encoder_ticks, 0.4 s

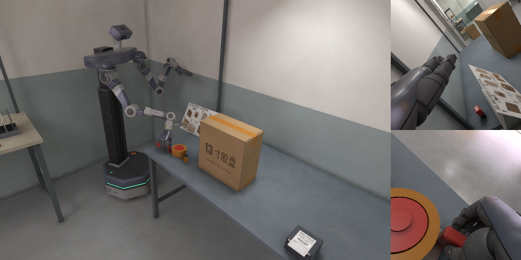R joints -2 41 -16 41 -28 -88 118, 589 -260 35, 17 -4 -98, -13 -99 2, 17, tips 15 30 124, 21 62 125, 4 62 125, -12 61 119, -27 59 109. L joints 55 36 -13 116 64 -100 -24, 451 312 382, 38 -18 -90, -82 38 -43, 29, tips 55 -104 74, 27 -143 97, 4 -153 102, -18 -145 97, -40 -123 85. Torso joints 583. Base. Camera 1322 -1614 996, -32 83 -46, 93 37 2
2023,2510,1864,2519,1729,1050,3387,17,15,30,124,21,62,125,4,62,125,-12,61,119,-27,59,109,2672,2462,1904,3372,2774,913,1776,29,55,-104,74,27,-143,97,4,-153,102,-18,-145,97,-40,-123,85,583,0,0,2048

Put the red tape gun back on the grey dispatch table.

2023,2511,1865,2519,1730,1048,3386,25,15,25,125,20,68,125,4,66,126,-12,66,119,-27,64,109,2672,2462,1904,3373,2774,913,1776,30,55,-104,74,27,-143,96,5,-153,102,-18,-145,97,-40,-123,85,583,0,0,2048
